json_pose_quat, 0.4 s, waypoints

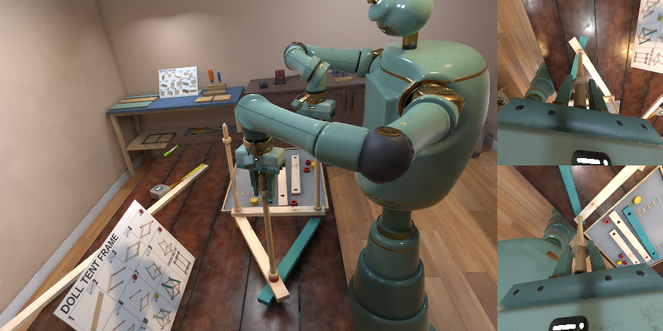R 280 12 370, 1 0 -100, 86 -51 1, 29. L 430 324 368, 0 0 -100, 93 -38 0, 29. Base. Camera 339 1010 825, 15 -87 -48, -99 -11 -12
{"right": {"position": [0.280, 0.012, 0.370], "rotation": [0.004, 0.869, 0.494, 0.003], "gripper": 0.029}, "left": {"position": [0.430, 0.324, 0.368], "rotation": [0.001, 0.830, 0.557, 0.002], "gripper": 0.029}, "base": [0.000, 0.000, 0.000]}

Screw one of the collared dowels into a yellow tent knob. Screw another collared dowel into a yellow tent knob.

{"right": {"position": [0.282, 0.012, 0.370], "rotation": [0.004, 0.849, 0.529, 0.004], "gripper": 0.000}, "left": {"position": [0.432, 0.325, 0.368], "rotation": [0.001, 0.808, 0.589, 0.002], "gripper": 0.000}}
